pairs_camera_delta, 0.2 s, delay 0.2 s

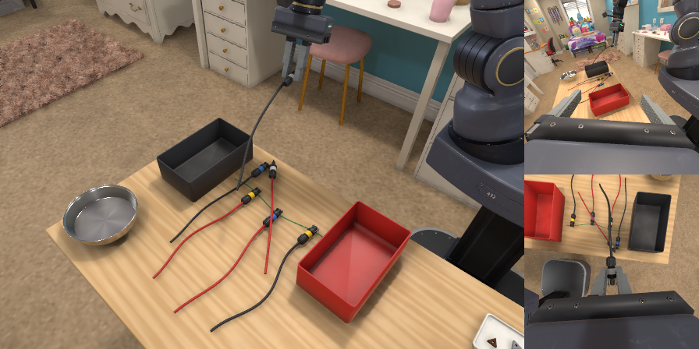R 64 -213 788, -17 86 48, -86 -37 36, 16. L 339 110 411, -52 -36 77, 85 -16 50, 110. Camera 657, -1 -69 -72

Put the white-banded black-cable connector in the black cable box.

R: position x=-45 y=-32 z=+21 rotation rx=-1.4 ry=+10.3 rz=+12.8 grip=-7 | L: position x=+0 y=+0 z=+0 rotation rx=+0.0 ry=+0.0 rz=+0.0
